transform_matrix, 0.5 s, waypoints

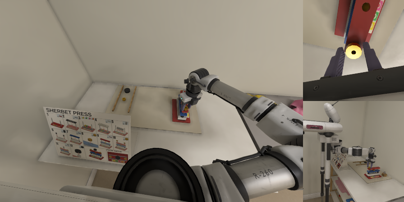R 647 -149 950, 0 1 -100, 47 -88 0, 37. Base. Head 7 50. Camera 246 9 1460, 64 8 -77, 12 -99 0
matrix: 0.880 0.474 0.001 0.647 0.474 -0.880 0.006 -0.149 0.003 -0.005 -1.000 0.950; gripper: 0.037
base: 0.000 0.000 0.000
head: 0.122 0.871

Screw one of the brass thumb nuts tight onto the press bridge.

matrix: -0.080 0.997 -0.002 0.647 0.997 0.080 0.007 -0.150 0.007 -0.001 -1.000 0.950
